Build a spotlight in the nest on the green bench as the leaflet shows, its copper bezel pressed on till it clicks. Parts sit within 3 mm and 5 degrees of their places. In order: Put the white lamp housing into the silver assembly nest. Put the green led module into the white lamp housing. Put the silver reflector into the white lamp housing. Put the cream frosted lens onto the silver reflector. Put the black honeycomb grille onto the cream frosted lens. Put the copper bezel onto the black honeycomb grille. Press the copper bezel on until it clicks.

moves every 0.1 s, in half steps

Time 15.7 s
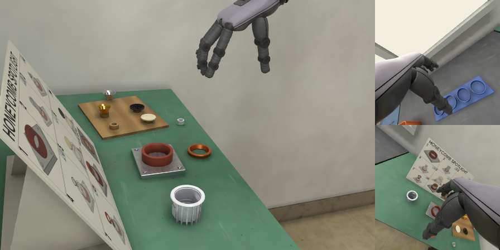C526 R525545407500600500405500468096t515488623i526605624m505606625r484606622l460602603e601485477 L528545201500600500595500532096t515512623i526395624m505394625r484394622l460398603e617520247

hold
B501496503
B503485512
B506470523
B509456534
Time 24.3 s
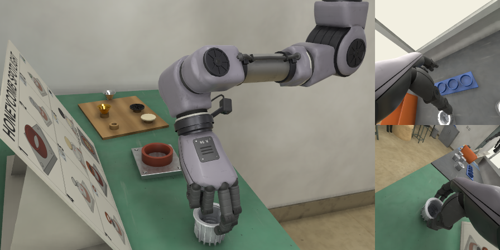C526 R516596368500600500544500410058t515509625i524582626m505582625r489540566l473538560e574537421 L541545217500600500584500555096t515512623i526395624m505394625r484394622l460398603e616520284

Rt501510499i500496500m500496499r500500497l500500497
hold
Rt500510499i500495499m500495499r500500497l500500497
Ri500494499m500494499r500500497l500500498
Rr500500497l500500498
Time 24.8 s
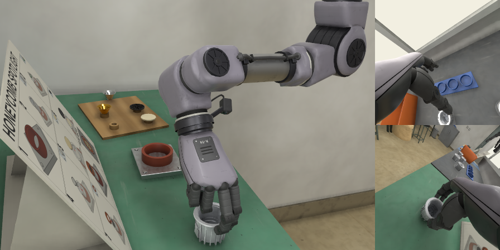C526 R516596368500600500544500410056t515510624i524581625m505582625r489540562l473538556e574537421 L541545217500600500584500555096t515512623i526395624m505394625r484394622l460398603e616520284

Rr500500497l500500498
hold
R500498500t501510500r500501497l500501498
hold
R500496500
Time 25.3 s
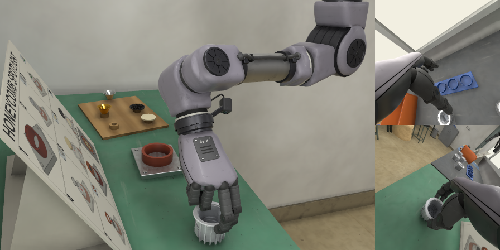C526 R516596368500600500544500410056t515510624i524581625m505581625r488541558l473539553e574537421 L541545217500600500584500555096t515512623i526395624m505394625r484394622l460398603e616520284

R500494500r500501498l500501498
R500490500
R501488502502502499500
R496486506500514500500r500501499l500501499
R494484514500528500500
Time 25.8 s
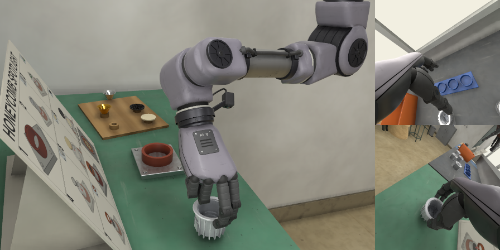C526 R516593368500600500538500407056t515510625i524581625m505581625r488542556l472540551e575537422 L541545217500600500584500555096t515512623i526395624m505394625r484394622l460398603e616520284

R490482525500536500500
R484476532500538500500
R479472539500540500500
R476472547500540500500
R476474552500538500500
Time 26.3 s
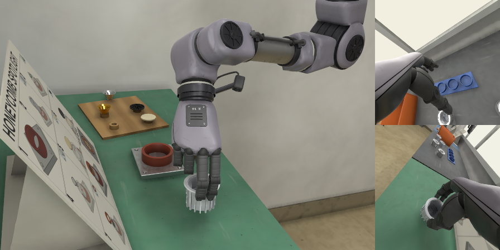C526 R511586378500600500504500400056t515510625i524581625m505581625r488543555l472540551e579536434 L541545217500600500584500555096t515512623i526395624m505394625r484394622l460398603e616520284

R476478552501538502500
R474482553501538502500
R473486553500538500500
R472490556500538500500
R474494555500538500500
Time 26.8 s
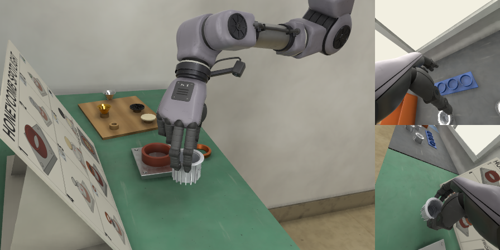C526 R504582392500600500470500405056t515510625i524581625m505581625r488543555l472540551e579533453 L540545217500600500584500555096t515512623i526395624m505394625r484394622l460398603e616520284

R474498555501538502500
R474500555501538502500t502510499
R474500555501538502500
R473500558500540500500
R472502556500540500500
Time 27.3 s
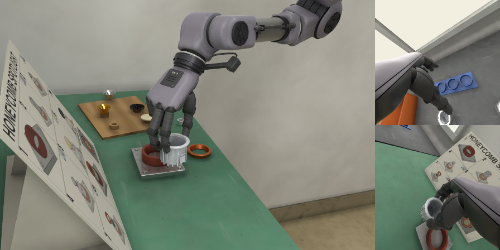C526 R497582406501600500439500421056t516510624i524581625m505581625r488543555l472540551e579527468 L541545217500600500584500555096t515512623i526395624m505394625r484394622l460398603e616520284

R474504555501538502500
R474506553501538502500
R475508554501538502500
R475510550501540502500
R480512541501538502500
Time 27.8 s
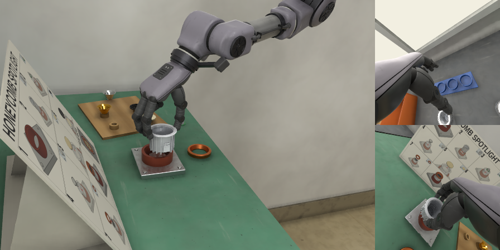C526 R491584420500600500416500445056t516510624i524581625m505581625r488543555l472540551e577521477 L541545217500600500584500555096t515512623i526395624m505394625r484394622l460398603e616520284

R487512528500532500500
R491510518500522500500
R495508509501512502500
R497504504
Rt500510499i500495500
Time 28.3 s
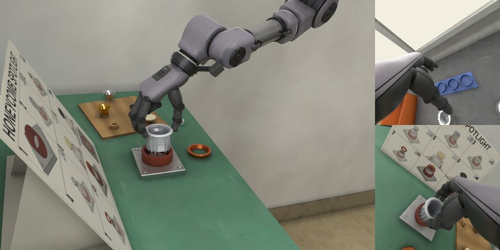C526 R489586423500600500409500458056t516510624i524581625m505581625r488543555l472540551e579522477 L541545217500600500584500555096t515512623i526395624m505394625r484394622l460398603e616520284

R500500500502500499500
R500500500
hold
hold
hold
R498504501
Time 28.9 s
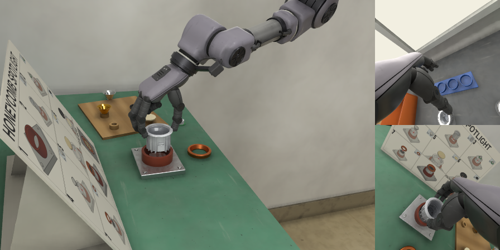C526 R489586423500600501409500458056t515510624i524581625m505581625r488543555l472540551e578522476 L541545217500600500584500555096t515512623i526395624m505394625r484394622l460398603e616520284

R499508503500498500500
R499512503
R499512503500498500500
R500512500
R499510498
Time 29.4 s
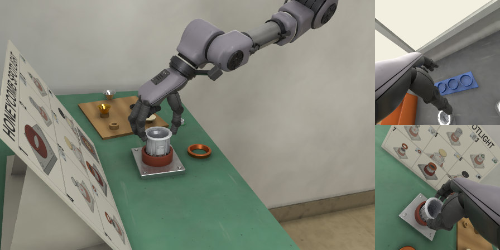C526 R489588424500600500410500457056t515510624i524581625m505581625r488543555l472540551e578522476 L541545217500600500584500555096t515512623i526395624m505394625r484394622l460398603e616520284

R500512500
R500512500
R500512500
R500512500
R500510500t499510500
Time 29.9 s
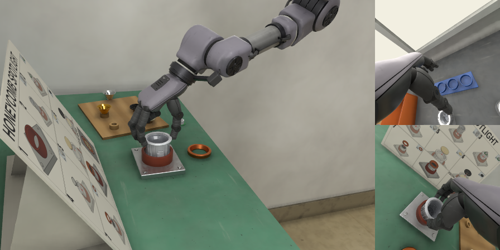C526 R489591424500600500410500457056t515510624i524581625m505581625r488543555l472540551e579523474 L541545217500600500584500555096t515512623i526395624m505394625r484394622l460398603e616520284

R500508500
R500506500
R500504500
R500504500
hold
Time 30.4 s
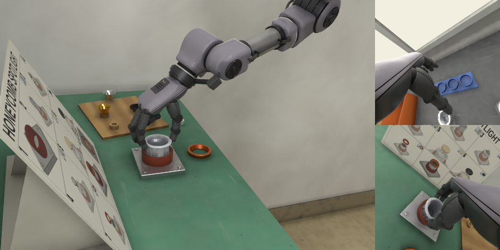C526 R489593423500600500410500457056t514510624i524581625m505581625r488543555l472540551e579524473 L541545217500600500584500555096t515512623i526395624m505394625r484394622l460398603e616520284

R500502500t502510500
R501504502
hold
R500500500
hold
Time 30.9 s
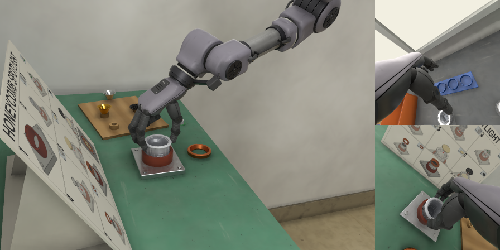C526 R489593423500600500410500456056t515510625i524581625m505581625r488543555l472540551e579524473 L541545217500600500584500555096t515512623i526395624m505394625r484394622l460398603e616520284

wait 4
Ri500496500m500496500
R502500499t500504500i500498500m500498500
Rt500499500i500501500m500500499
Rm500501500
Rt500499500i500501500m500501500
Rt500499500i500501500m500501500
Rt500498500i500502500m500502500
Rt500496500i501505500m500505500r500499502l500499501
Rt500497500i501505500m500505500r500499505l500499504
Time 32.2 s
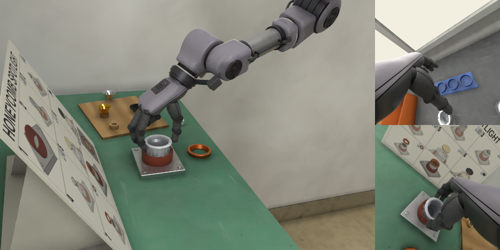C526 R489593423500600501410500457064t515506625i524584625m505585625r488542556l472540551e579524473 L541545217500600500584500555096t515512623i526395624m505394625r484394622l460398603e616520284

Rt500499500r500498508l501497505
Rr500498506l501498506
Ri500501500r500499505l500499505
Rr500500503
hold
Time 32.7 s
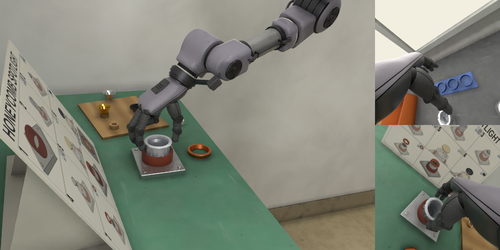C526 R489593423500600500410500457068t515505625i524588625m505588625r489540565l473538559e579524473 L541545217500600500584500555096t515512623i526395624m505394625r484394622l460398603e616520284

R500498500
R500492500
R501482502
R501474502
R500470500
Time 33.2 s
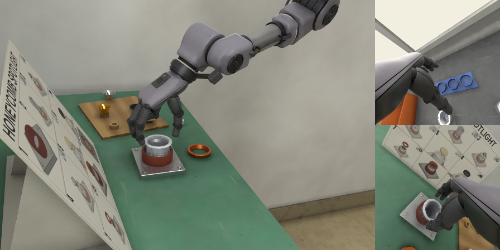C526 R489589424500600501410500457068t515505625i524588625m505588625r489540566l473538559e579523475 L541545217500600500584500555096t515512623i526395624m505394625r484394622l460398603e616520284

R499476498
hold
R500496500
hold
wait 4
Rt500498500i500503501m500492498
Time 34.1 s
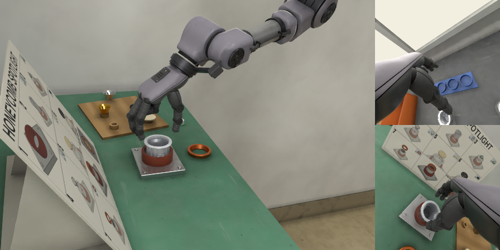C526 R489587423500600501410500457068t515505625i524588625m505588625r489540566l473538559e578522476 L541545217500600500584500555096t515512623i526395624m505394625r484394622l460398603e616520284

Rt500492500i501509501m500471486
Rt500486499i501513500m500460468
Rt500486498i501512498m500467455
Rm500484465
hold
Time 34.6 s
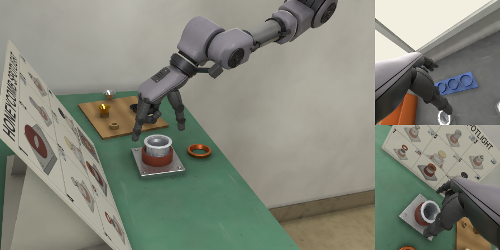C526 R489587423500600501410500457069t515490623i526603625m505544580r489540566l473538559e578522476 L541545217500600500584500555096t515512623i526395624m505394625r484394622l460398603e616520284

hold
Rm500500498
hold
R501498502t500508502i499493502
R503492516500512500500t500511502i499490502
R508484534500526500500t501513501i499488501
